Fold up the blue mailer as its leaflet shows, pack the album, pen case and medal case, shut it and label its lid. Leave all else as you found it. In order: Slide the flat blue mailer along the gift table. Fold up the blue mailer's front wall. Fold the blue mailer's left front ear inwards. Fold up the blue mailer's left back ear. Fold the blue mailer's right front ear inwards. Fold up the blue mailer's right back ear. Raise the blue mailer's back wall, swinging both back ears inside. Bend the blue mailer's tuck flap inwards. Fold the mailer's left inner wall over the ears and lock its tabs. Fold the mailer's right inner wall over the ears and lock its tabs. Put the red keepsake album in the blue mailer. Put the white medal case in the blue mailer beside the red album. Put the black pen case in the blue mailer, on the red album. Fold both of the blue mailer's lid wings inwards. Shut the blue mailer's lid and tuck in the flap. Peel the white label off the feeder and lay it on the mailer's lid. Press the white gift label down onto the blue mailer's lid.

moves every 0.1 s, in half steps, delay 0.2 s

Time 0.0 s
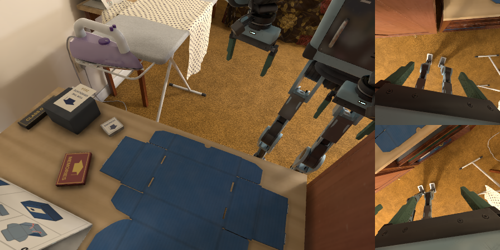C550 R548592384501600500422500563110e524547457 L614610343500600500422500562110e679574305

hold
B500499500
B500497501
B501494503
B501490505
B501487506
B502484508
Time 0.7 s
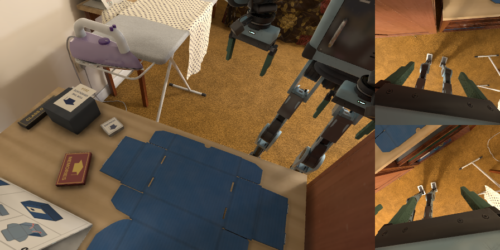C550 R547592384500600500422500562110e523547457 L613610343500600500421500562110e678574306

B502481509
B502478510
B502476511
B503474513
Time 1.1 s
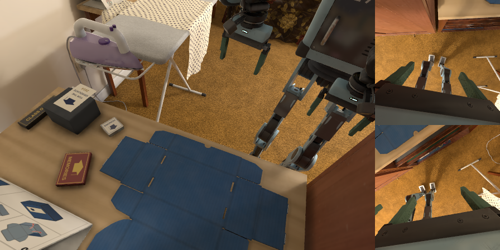C550 R542592386500600500420500561110e517547458 L609610346500600500420500560110e675574310

B503471514
B504469515
B504467515
B504465516
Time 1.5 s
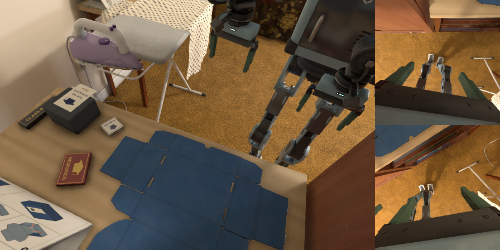C550 R533592388500600500418500557110e505547459 L602610350500600500418500557110e669574317

B504464517
B504462518
B504462519
B504461519
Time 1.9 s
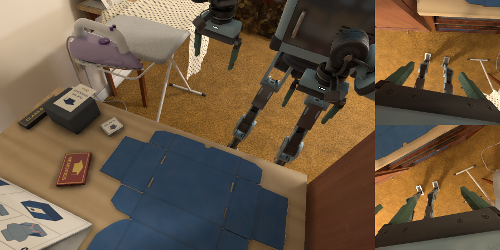C550 R522592390500600500416500553110e490547459 L592610356500600500415500553110e661574326

B504460519
B505460518
B505460519
B504461519
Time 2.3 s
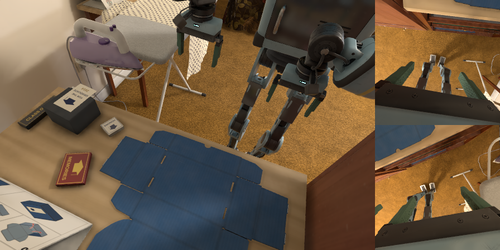C550 R508592391500600500413500549110e473547459 L580610361500600500412500548110e651574335

B504462518
B504462518
B504464517
B504464517
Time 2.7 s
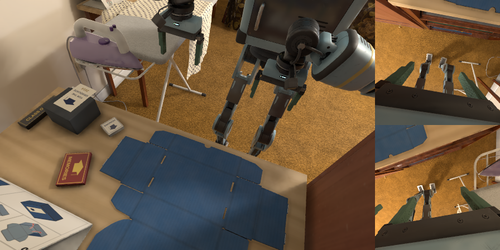C550 R495592392501600500410500544110e456547458 L568610366500600500410500543110e640574344

B504466516
B504468515
B503470514
B503473513
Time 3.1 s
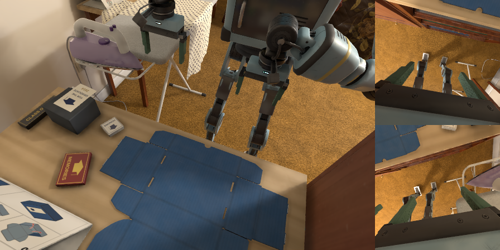C550 R482592392501600500408500539110e440547456 L557610370500600500408500539110e630574352

B503475512
B502478511
B502480510
B502483508
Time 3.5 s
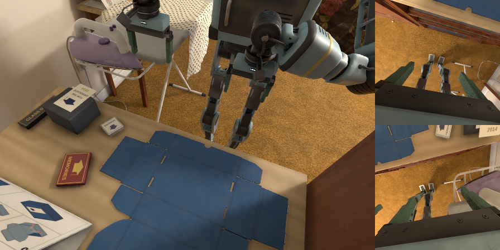C550 R473592392501600500406500535110e428547454 L548610373500600500406500535110e622574357

B501486506
B501489505
B501492504
B500495502
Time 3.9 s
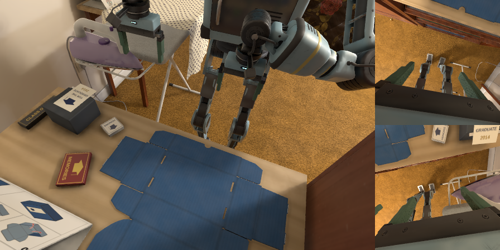C550 R467592392501600500406501533110e421547452 L543610374500600500405500532110e617574361

hold
hold
hold
hold
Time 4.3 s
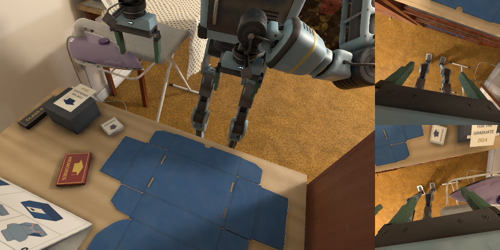C550 R465592392501600500405500532110e418547452 L541610375500600500405500532110e615574362

hold
hold
hold
R503498456507480495460 L489506460501500498460e496470476
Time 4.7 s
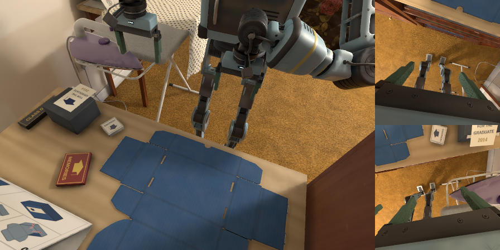C550 R465592392501600500405500532110e418547452 L541610375500600500405500532110e615574362

R506496414515460489460 L478512417501500498460e492456465
R512498406528452484460e534494386 L476516394500502497460e486462473
R515500425538452485460e538468381 L479518397500502497460e481476482
R515496447543458486460e540454388 L482516399500502497460e479478485
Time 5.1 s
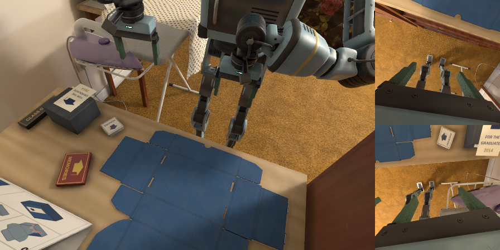C550 R466591383504600505402503519092e421548443 L539611367501600500405500532093e615569358

R514496467548464485460e548452397 L486520400500502497460e475478487
R510492475548472485460e553456411 L486522400500502497460
R512488476543478486466e558464421 L487524399498502499464
R516486471537484484500e564470426 L487526399496502502500
